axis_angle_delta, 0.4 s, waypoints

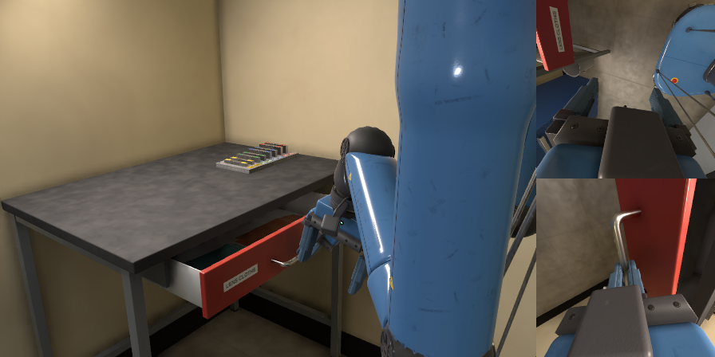R 543 -240 708, 57 0 -82, 82 0 57, 12. L 329 -5 832, 28 0 -96, -96 0 -28, 94. Base. Camera -36 597 1210, 61 -74 -29, -78 -63 -3

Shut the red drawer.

right position: 5.6 0.0 0.0; rotation: 0.57 -0.75 -0.34 0.3; gripper: 0.7
left position: 0.1 0.0 0.0; rotation: -0.05 1.00 -0.01 0.1
base: 0.0 0.0 0.0
